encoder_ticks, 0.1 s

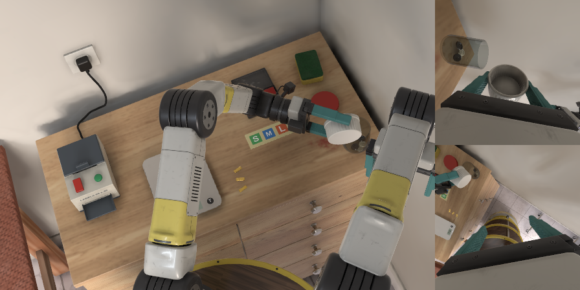R joints 0 -1 0 100 -9 81 2, 467 -213 381, 0 0 -100, 0 -100 0, 110. L joints 10 58 2 88 77 81 120, 670 -31 151, 6 -100 -8, -7 -8 99, 88. Camera -168 -282 1653, 39 31 -87, 41 -90 -13
2046,2039,2048,3189,1942,2965,2067,110,2162,2704,2068,3052,2923,2968,3411,88

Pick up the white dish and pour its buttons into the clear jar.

2046,2038,2048,3189,1942,2965,2067,110,2166,2699,2063,3039,2867,2982,3290,77
